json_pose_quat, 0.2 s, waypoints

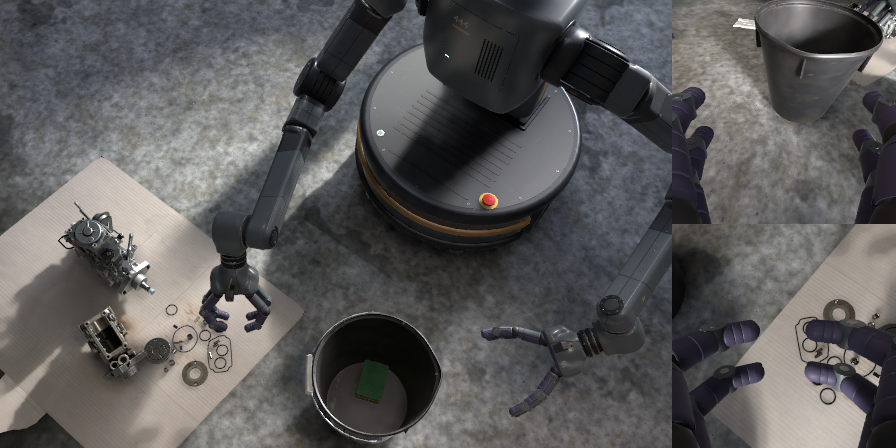R 794 -148 154, 45 34 -82, 60 -80 -1, 39, tips 22 -30 158, 22 28 155, -22 29 155, -22 -29 155. L 540 421 266, 69 -57 -45, -61 -79 6, 151, tips 22 88 176, 22 -88 176, -22 -88 176, -22 88 176. Camera 1159 363 1823, -39 -26 -88, -60 80 3
{"right": {"position": [0.794, -0.148, 0.154], "rotation": [0.096, -0.907, -0.299, -0.281], "gripper": 0.039, "thumb": [0.022, -0.030, 0.158], "index": [0.022, 0.028, 0.155], "middle": [-0.022, 0.029, 0.155], "ring": [-0.022, -0.029, 0.155]}, "left": {"position": [0.540, 0.421, 0.266], "rotation": [0.194, 0.813, -0.258, 0.485], "gripper": 0.151, "thumb": [0.022, 0.088, 0.176], "index": [0.022, -0.088, 0.176], "middle": [-0.022, -0.088, 0.176], "ring": [-0.022, 0.088, 0.176]}}

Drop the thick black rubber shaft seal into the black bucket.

{"right": {"position": [0.801, -0.176, 0.110], "rotation": [0.099, -0.900, -0.316, -0.283], "gripper": 0.042, "thumb": [0.022, -0.031, 0.156], "index": [0.022, 0.028, 0.156], "middle": [-0.022, 0.028, 0.156], "ring": [-0.022, -0.028, 0.156]}}
